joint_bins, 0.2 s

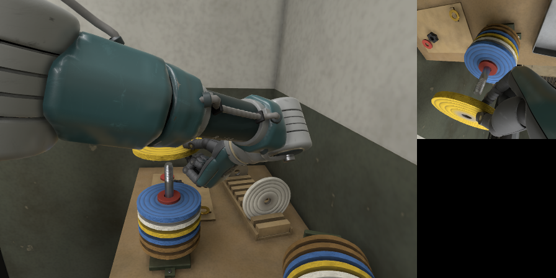R joints 86 87 -104 98 141 -85 72, 354 -274 310, -31 95 2, -1 2 -100, 0, tips 15 36 124, 16 56 125, 7 45 63, -10 43 56, -22 41 51. Torso joints 777. Base. Camera 134 -718 527, 48 80 -36, 86 -50 4

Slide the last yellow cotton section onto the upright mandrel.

122 124 125 122 132 131 120 0 128 128 128 128 128 128 128 128 128 128 128 128 128 128 128 128 128 128 128
